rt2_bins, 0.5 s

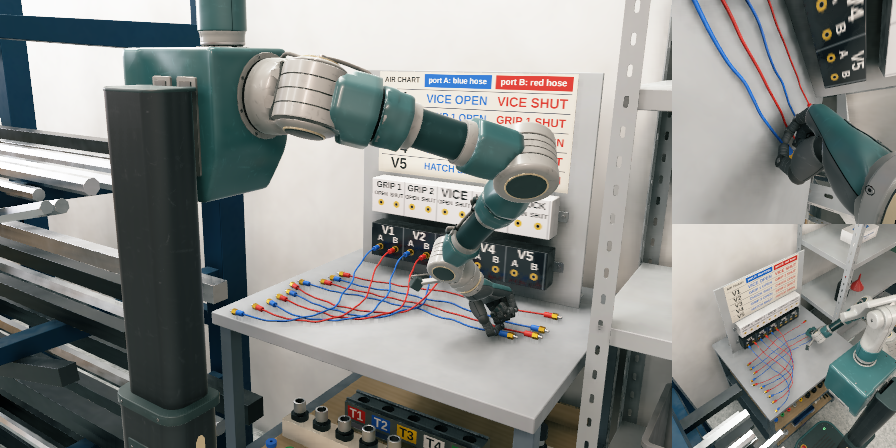R 527 -293 0, 0 -47 -88, 100 2 -1, 0, tips 18 39 107, 19 52 108, 6 43 71, -10 40 63, -21 39 57. Base. Camera -651 -737 562, 78 57 -26, 59 -81 0

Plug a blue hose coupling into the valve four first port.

0 137 129 150 128 126 151 255 129 134 123 129 122 123 128 128 124 128 128 124 128 128 126 128 128 128
